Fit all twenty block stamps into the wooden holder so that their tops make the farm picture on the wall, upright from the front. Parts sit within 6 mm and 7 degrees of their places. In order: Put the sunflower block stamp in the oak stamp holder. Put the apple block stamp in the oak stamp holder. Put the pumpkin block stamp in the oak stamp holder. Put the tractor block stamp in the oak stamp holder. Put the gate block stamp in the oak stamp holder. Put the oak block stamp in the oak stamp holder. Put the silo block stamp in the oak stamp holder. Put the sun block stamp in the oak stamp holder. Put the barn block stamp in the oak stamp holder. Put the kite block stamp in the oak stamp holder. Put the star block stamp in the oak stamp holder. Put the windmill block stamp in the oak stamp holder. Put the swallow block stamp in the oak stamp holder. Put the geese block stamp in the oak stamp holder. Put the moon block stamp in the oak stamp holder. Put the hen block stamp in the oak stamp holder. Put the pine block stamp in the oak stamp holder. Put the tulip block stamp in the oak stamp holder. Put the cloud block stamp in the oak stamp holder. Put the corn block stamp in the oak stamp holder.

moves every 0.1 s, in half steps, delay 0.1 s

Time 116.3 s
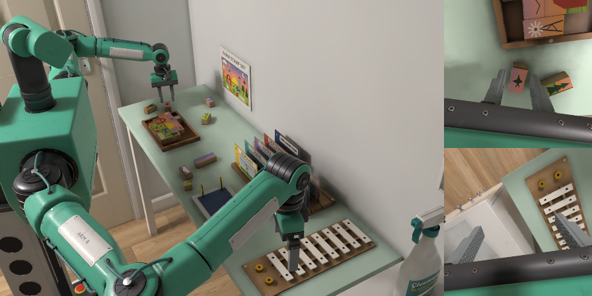C535 R525701431499600500485500599110e455665374 L429741689501600500401501485036e341662668

L496502505
hold
hold
L498520496
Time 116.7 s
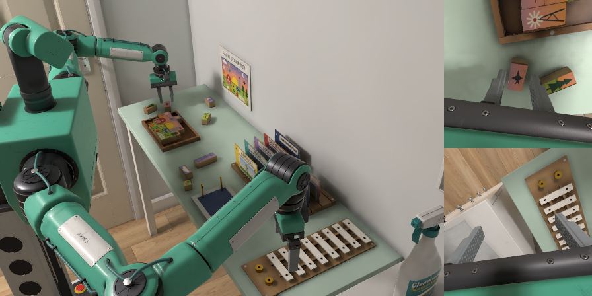C535 R526701431499600500485500599110e455665374 L428742691501600500401501487036e341661668

L499540494502500501500
L500534497
L498514499500500500483
hold
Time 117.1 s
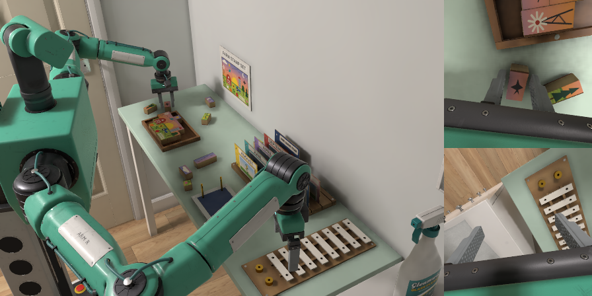C535 R526701431499600500485500599110e455665374 L428749691500600501401500487036e343662669

hold
hold
L498492499
L498462499
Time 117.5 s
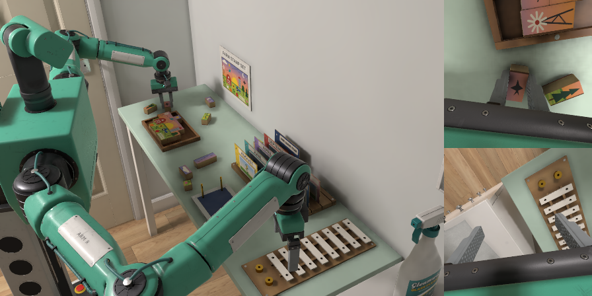C535 R525701431499600500485500599110e455665374 L428749691500600501401500487026e343662669

L499434494500498500490
L506432474500496500500
L518450447500492500500e502508501
L532472418500488500500e516514506
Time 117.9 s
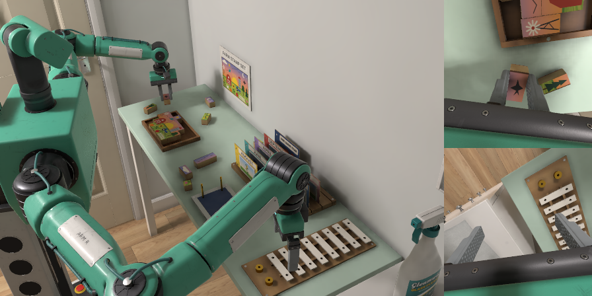C535 R525701431499600500485500599110e455665374 L429737687500600501401501484026e340661668

L542488394500484500500
L542496384499482502500
L542498381497482500500
L544500383498484499500
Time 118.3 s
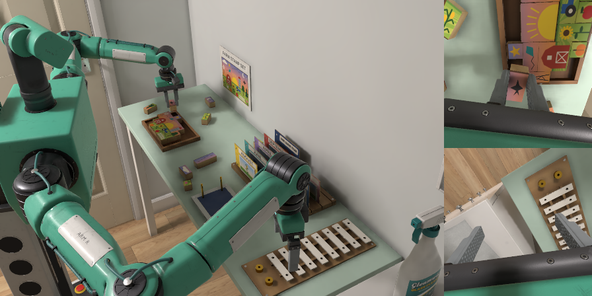C535 R526701431499600500485500599110e455665374 L438735664499600501404500472026e346663669

L544500383498484499500
L542500384498482499500
L541500388500482500500
L533508408500486500500
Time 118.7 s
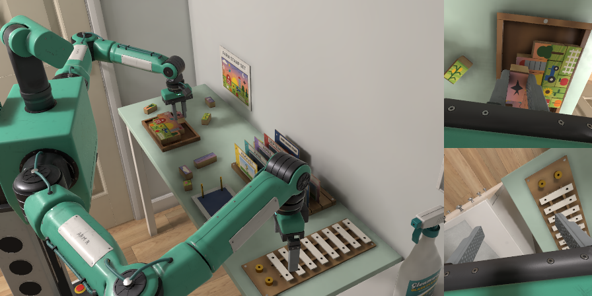C535 R526701431499600500485500599110e455665374 L448735639500600501408500460026e360666672

L524516434498490499500
L510510466
L502502488
hold
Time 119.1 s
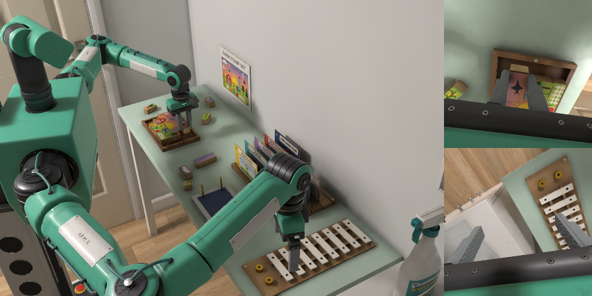C535 R526701431499600500485500599110e455665374 L452737627500600500411500455026e372670673

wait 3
L497498500
L497498503
hold
hold
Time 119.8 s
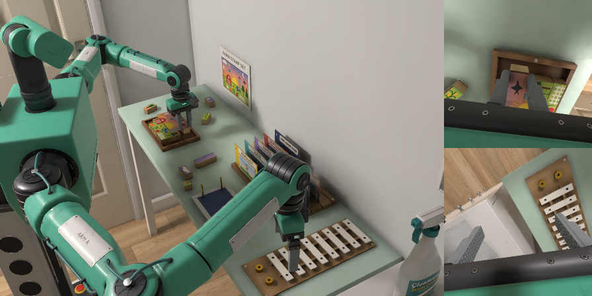C535 R526701431499600500485500599110e455665374 L452737628500600500411500455026e372670673

hold
L496508499
L494518498
L496522499
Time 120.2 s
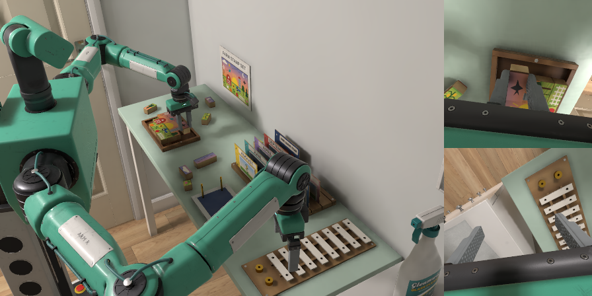C535 R526701431499600500485500599110e455665374 L452739628500600500411500455026e372670673

L497522500
L496516502
L493510505
L495512503
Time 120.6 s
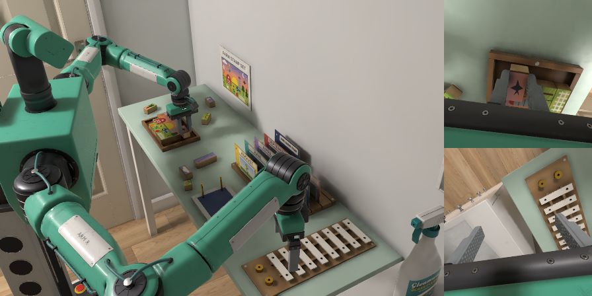C535 R526701431499600500485500599110e455665374 L452743628500600500411500455026e372671673

L497516500
L498516499
L497512500
L497506500
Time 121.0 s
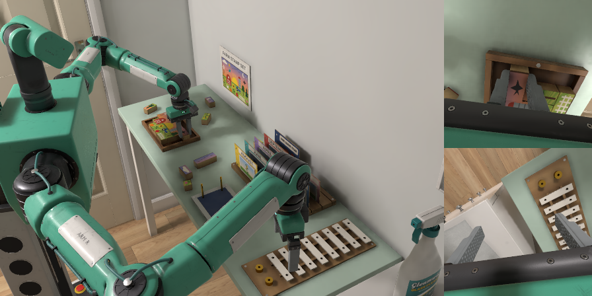C535 R526701431499600500485500599110e455665374 L451747628500600500411500455026e372671673

hold
hold
L498500499500500500510
L498500499500500500504
L498496499
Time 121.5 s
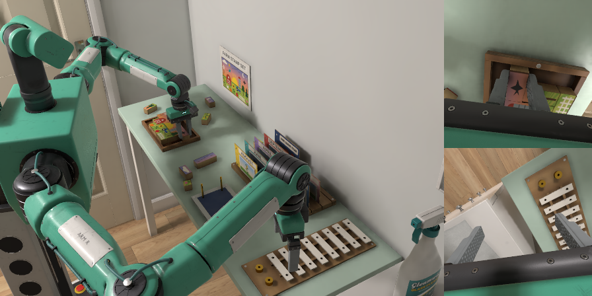C535 R526701431499600500485500599110e455665374 L451747628500600500411500455036e372671673

L498478499
L500460497500504500500
L510458479500524500500
L522464455500548500500e548502499
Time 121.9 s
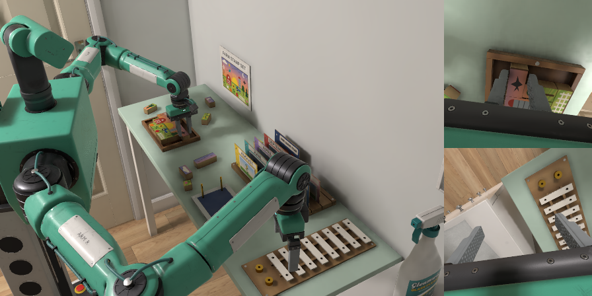C535 R526701431499600500485500599110e455665374 L451743628500600500410500456030e371671673

L534480432500570500500e575506495
L542492418500586500507
L545500412502594501500
L545500412502594501500
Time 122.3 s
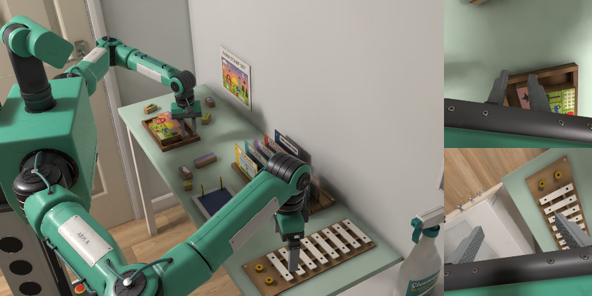C535 R526701431499600500485500599110e455665374 L458739615500600500400500504036e385672672

L543498411500594500500
L542500415500592500500e599510466
L536512429500576500500
L525522448498556499500
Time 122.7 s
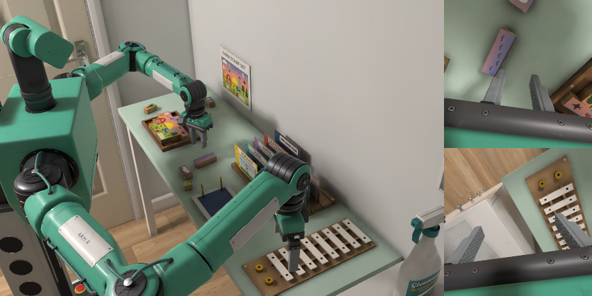C535 R526701431499600500485500599110e455665374 L468739596500600501427499568037e407676665

L512516473498530499500
L501504493
hold
hold
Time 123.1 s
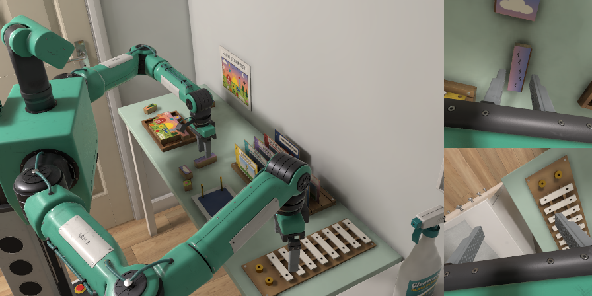C535 R526701430499600500485500599110e455665373 L472742589500600501447499585037e415678662

L499520502
L497538503
L496530502
L497510500500500500482
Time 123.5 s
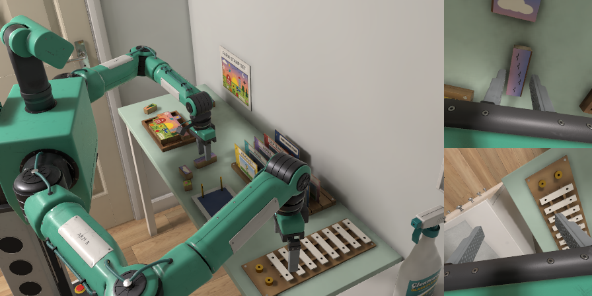C535 R526701430499600500485500599110e455665373 L472746589500600501447500585037e415680662

hold
hold
hold
L499494502
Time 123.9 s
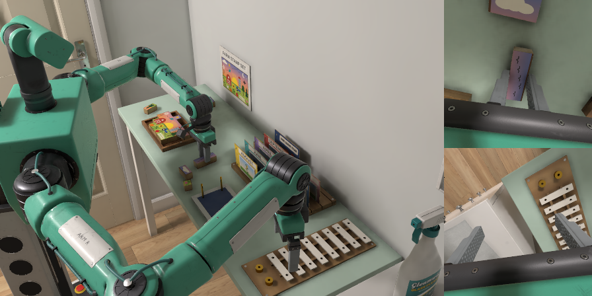C535 R526701430499600500485500599110e455665373 L472748589500600501447499585026e415681662

L499464502
L497434503500504500490
L488434521500518500500
L479450547500538500500
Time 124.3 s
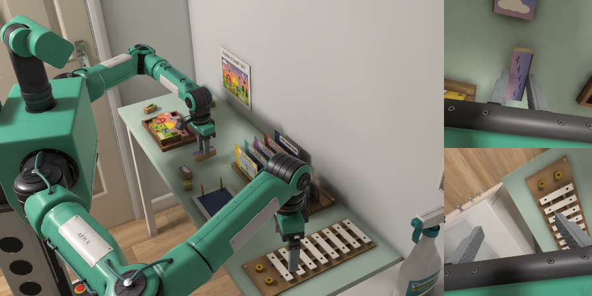C535 R526701430499600500485500599110e455665374 L471739590500600501450500586026e414678662

L470472579500560500500
L461488603500578500500
L456496612502586501500
L456498612502588501500
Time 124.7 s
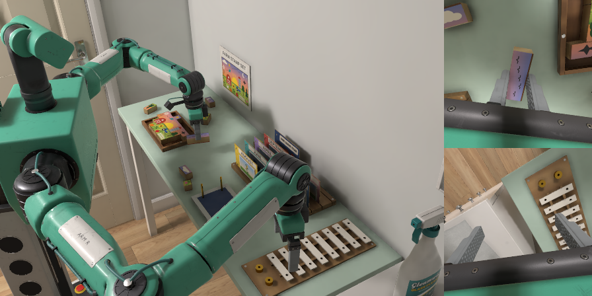C535 R526701431499600500485500599110e455665373 L465734608500600500496500600026e398673669

L457498610503588500500
L457498610503590500500
L456498612502590501500
L457500607502586501500
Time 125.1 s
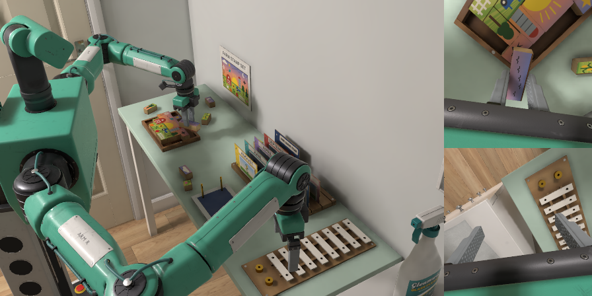C535 R525701430499600500485500599110e455665374 L456734632500600500558500581026e375669673

L467508587503570500500
L476514560503550500500
L487512531502528501500
L495504509500510500500
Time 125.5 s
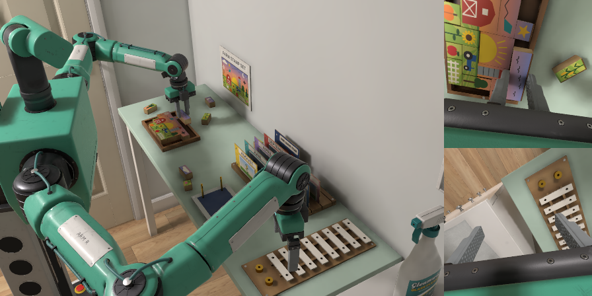C535 R525701431499600500485500599110e455665374 L449736649500600500588500547026e361667672

hold
hold
L498496499
hold
hold
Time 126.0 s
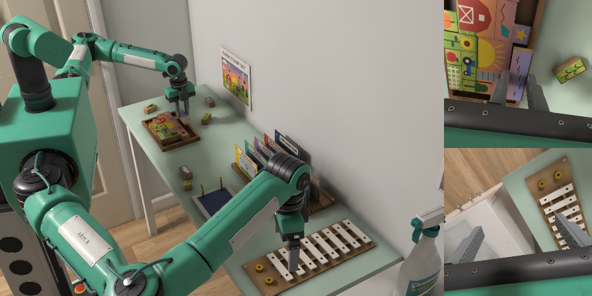C535 R526701431499600500485500599110e455665374 L449736650500600500589500545026e360666672

L500496497
hold
hold
hold
L497508500
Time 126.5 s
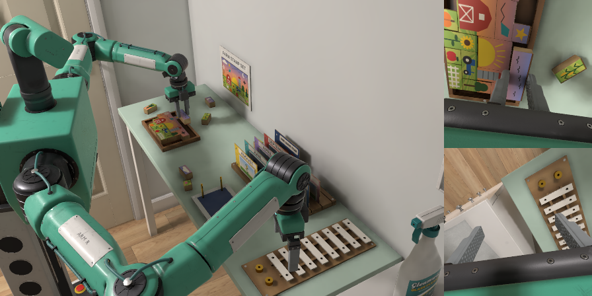C535 R526701431499600500485500599110e455665374 L449736650500600500589500545026e360666672

L497518500
L498522499
L497522497
L494516498
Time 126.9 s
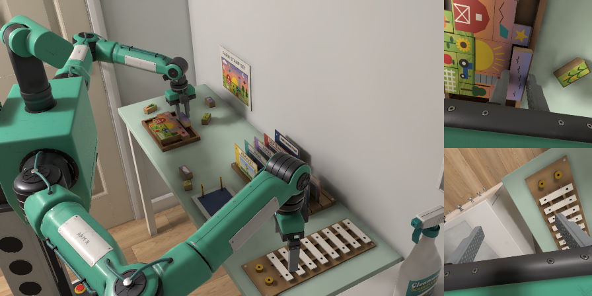C535 R526701431499600500485500599110e455665374 L449740650500600500589500545026e360667672

L493510499
L493508499
L496512499
L498510499
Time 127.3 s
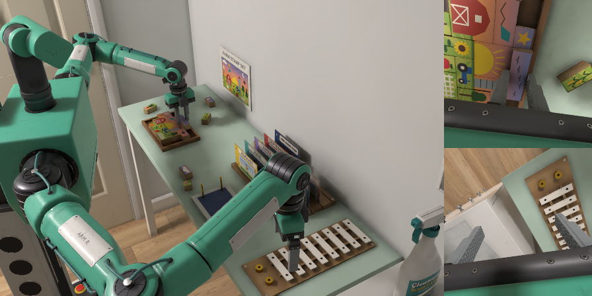C535 R525701431499600500485500599110e455665374 L448743650500600500589500545026e360667672

L498504499
L498500499
hold
hold
L498498499500500500510
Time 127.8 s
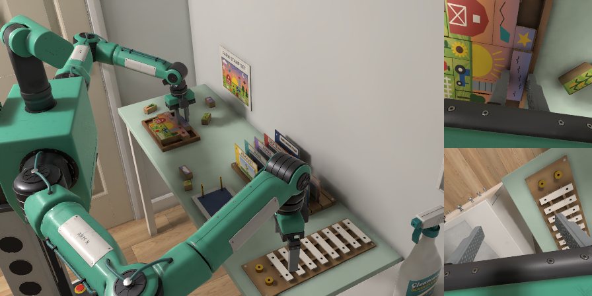C535 R526701431499600500485500599110e455665374 L448745650500600500589500545026e361667672

L498498499500500500504
L498496499
L498484499
L500472503500496500500
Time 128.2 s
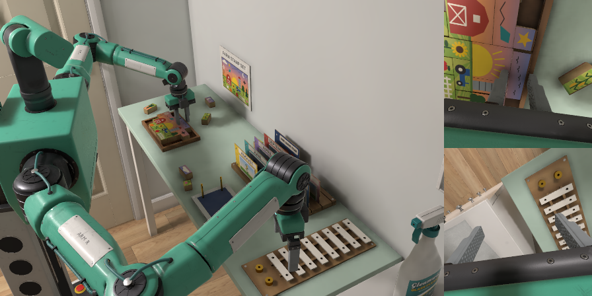C535 R526701431499600500485500599110e455665374 L448744650500600500589500545030e361667672

L511468525500478500500
L526472553500454500500
L544484581498430499500
L555494603501410498535
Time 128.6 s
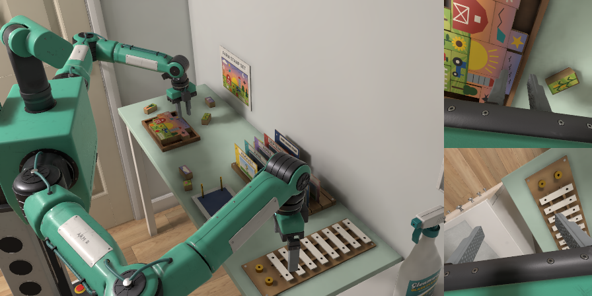C535 R525701430499600500485500599110e455665374 L451739655500600500580500560030e361667672

L558498611500402500500
L560498613500402500500e566508503
L560498613501400498500e571506499
L556498607501404498500e576506496
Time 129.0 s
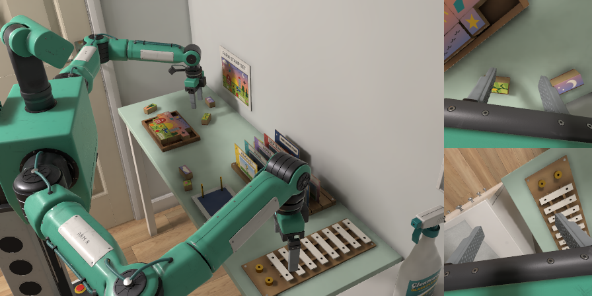C535 R526701431499600500485500599110e455665374 L464738679499600499522501597065e372669673

L545512587501422498500
L532522561503446500500
L516516531503472500500
L502504510
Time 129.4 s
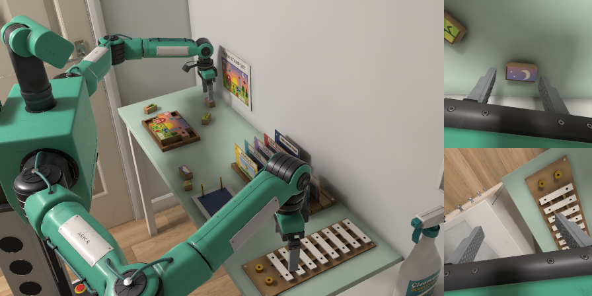C535 R526701431499600500485500599110e455665374 L474741698500600499465500594065e386671671

hold
hold
L500498497500500500500
hold
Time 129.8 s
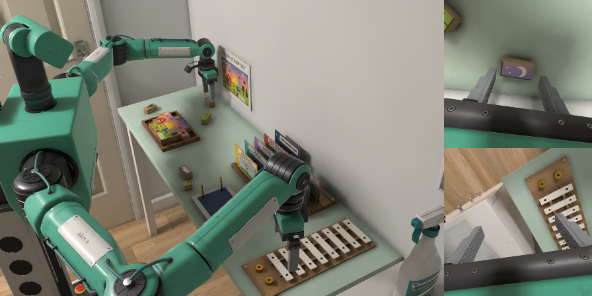C535 R525701431499600500485500599110e455665373 L475742699500600500461500592065e387671671

L498510499
L498530499
L500536497
L501520498
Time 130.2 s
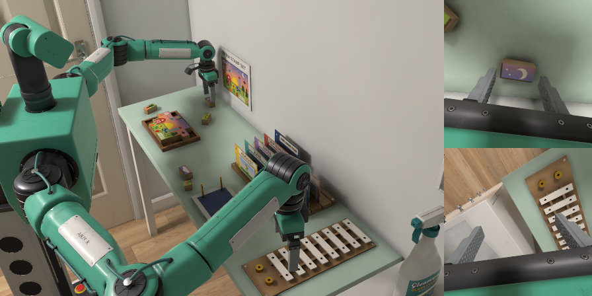C535 R525701431499600500485500599110e455665374 L475745699500600500461500592065e387672671

L498504499500500500482
hold
hold
hold
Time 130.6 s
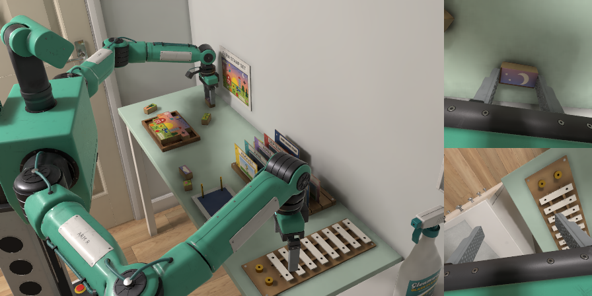C535 R526701431499600500485500599110e455665374 L475748699500600500461500592055e388673671

L498478499
L498444499
L494430485500500500490
L487438460500498500500
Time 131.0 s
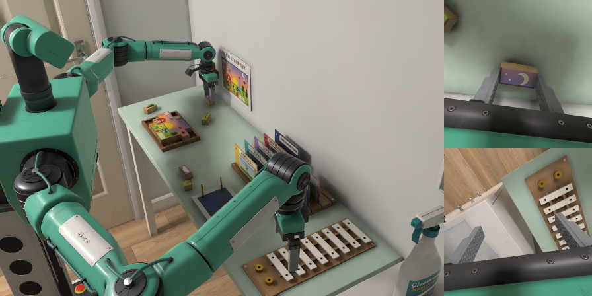C535 R526701431499600500485500599110e455665374 L475743699500600500461500592054e387672671

L480460431
L473480402500498500500
L468492382498496499500
L466498375498496499500
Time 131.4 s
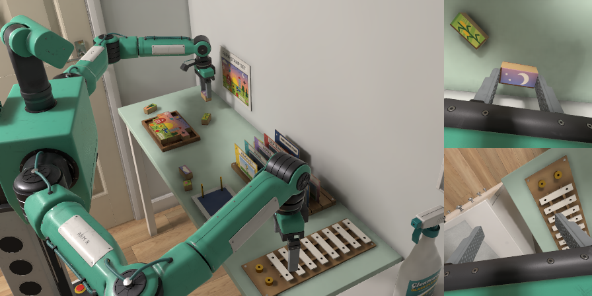C535 R525701431499600500485500599110e455665374 L471734685500600501460499592054e379670672

L466500375499496502500
L465500377499496502500
L466500375
L466500375497496500500
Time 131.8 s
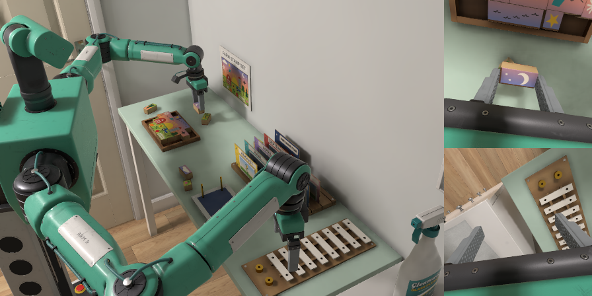C535 R526701431499600500485500599110e455665374 L464734659500600501457499590054e372669673

L469504391e512498502
L477514415
L485514446
L491508477499498502500
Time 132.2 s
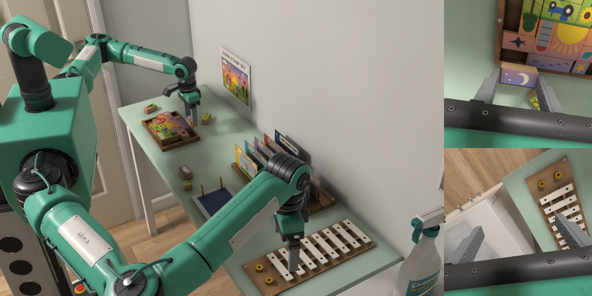C535 R525701430499600500485500599110e455665374 L458735636500600501455500589054e373669673

hold
hold
hold
L500508500
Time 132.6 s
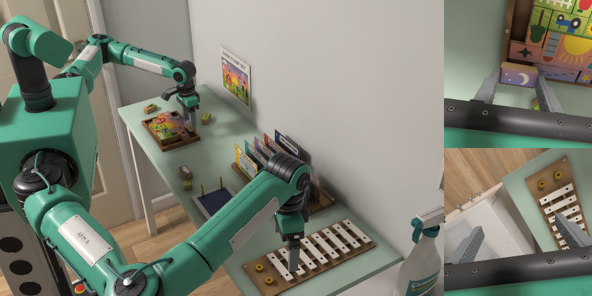C535 R525701431499600500485500599110e455665374 L457736633499600500454500589054e374669673

L500518500501502498500
L499524502
L497522500
L495516503
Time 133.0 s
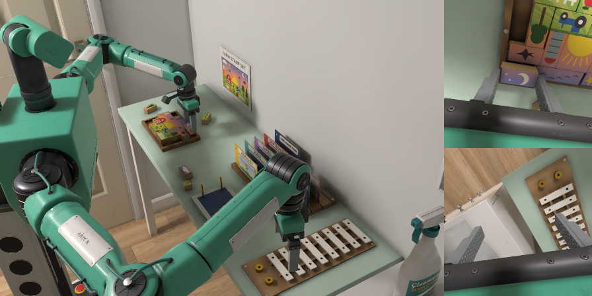C535 R526701431499600500485500599110e455665374 L457741633500600500455499589054e374670673

L491510505
L491510505
L496512502
L497510500
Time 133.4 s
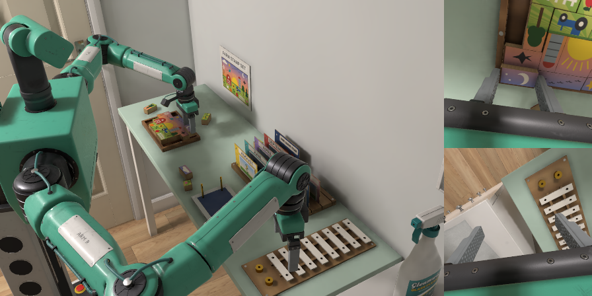C535 R525701431499600500485500599110e455665374 L456744634500600501455500589054e373670673

L498504499
hold
hold
hold
L498498499500500500510
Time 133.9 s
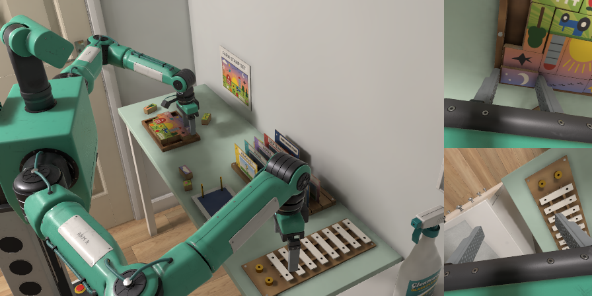C535 R526701431499600500485500599110e455665374 L456745634500600500455500589054e373670673

L498498499500500500504
hold
hold
L500492500
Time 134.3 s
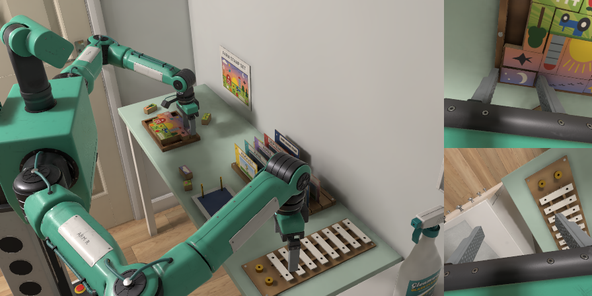C535 R526701431499600500485500599110e455665374 L456745634500600500455500589058e373670673

L500478500
L512470495498498499500
L537468484
L570476472500496500500e580506494
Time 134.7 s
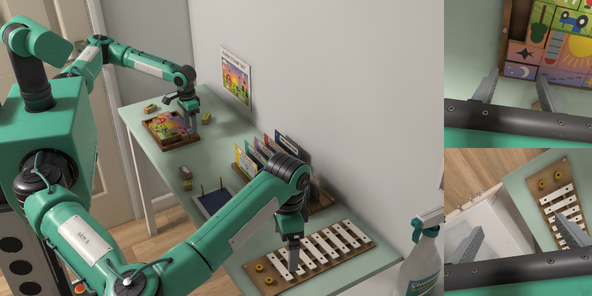C535 R525701431499600500485500599110e455665374 L458740633500600500455500589058e374670673

L602488463500494500500e614508486
L618496455500494500479
L621500452500494500500
L618500453500494500500
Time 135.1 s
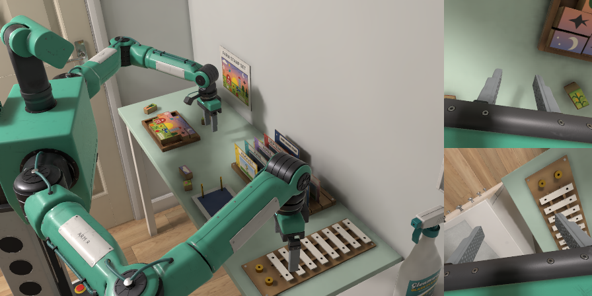C535 R526701431499600500485500599110e455665374 L481738625500600500451500587039e395672670

L617498454501494498500
L618498455500494497500e614508442
L620498457500494497500e615504432
L606506461e598508433
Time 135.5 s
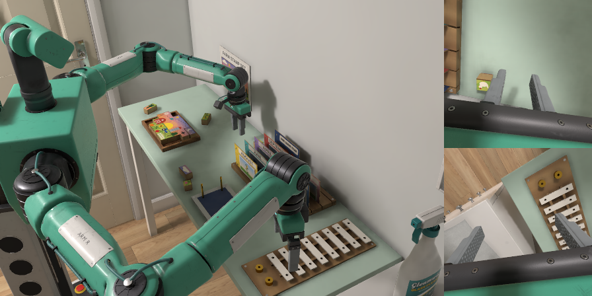C535 R526701431499600500485500599110e455665373 L507738615500600500447500585037e421675659

L578520469501496498500e574514442
L545522483
L517512496
hold
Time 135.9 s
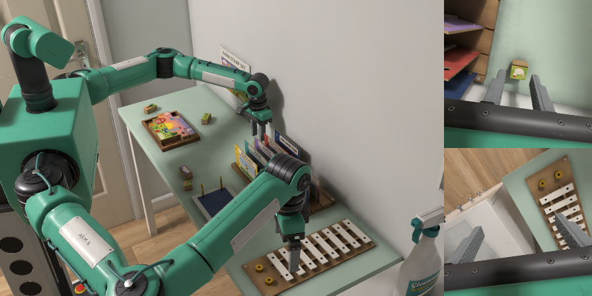C535 R526702430499600500485500599110e455665373 L522742610500600500445499584037e437676647

L497498503498500499500
hold
hold
hold
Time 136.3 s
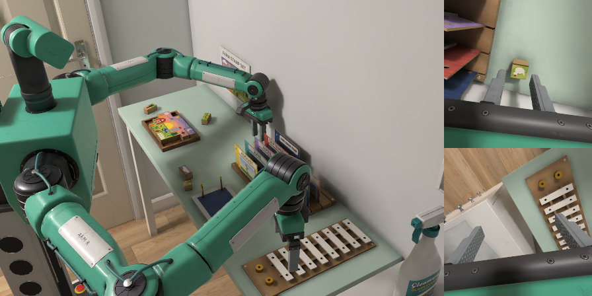C535 R526701430499600500485500599110e455665373 L523742610500600500445500584037e437677647

hold
L496500502
hold
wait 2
L499520502
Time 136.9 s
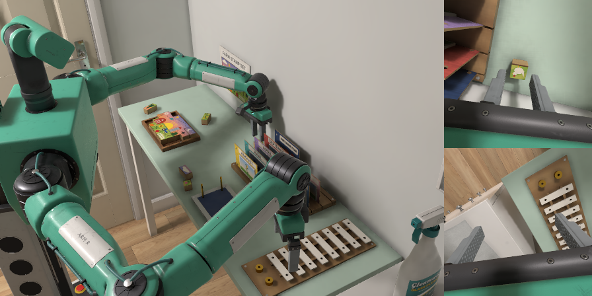C535 R526701430499600500485500599110e455665373 L522742610500600500445500584037e437677647

L497538503
L497532503
L500512503500500500482
hold
